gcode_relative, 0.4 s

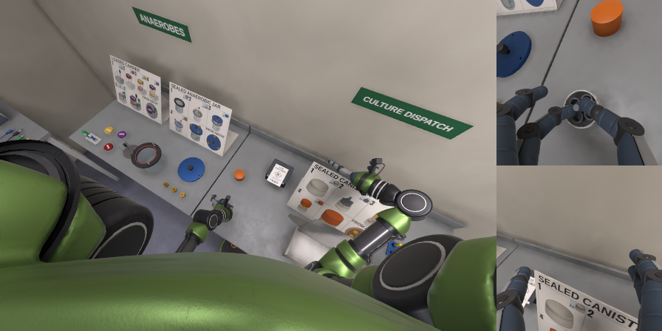R 471 -319 1175, 82 6 -57, 8 -100 1, 126, tips 0 -75 146, 12 74 147, -12 74 147. L 314 184 873, 60 25 -76, -8 -93 -36, 21, tips 0 9 144, 12 -49 146, -12 -10 144. Base. Camera 93 11 1789, 44 8 -89, 18 -98 0

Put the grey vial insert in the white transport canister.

T2 G91 G1 X0.3 Y-0.1 Z-0.4 A0.0 B0.0 C0.0 S23.7
T2 M100 (thumb) 0.0 5.8 1.0
T2 M100 (middle) 0.0 -6.7 0.8
